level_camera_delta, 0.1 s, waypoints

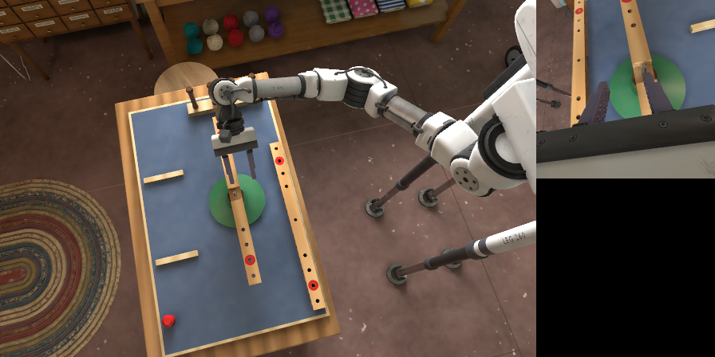R -70 947 327, 19 61 -77, -97 0 -23, 48. Base. Camera 1062, 0 95 32, 100 0 0

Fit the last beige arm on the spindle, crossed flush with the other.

R564513481499500500500 B500500500
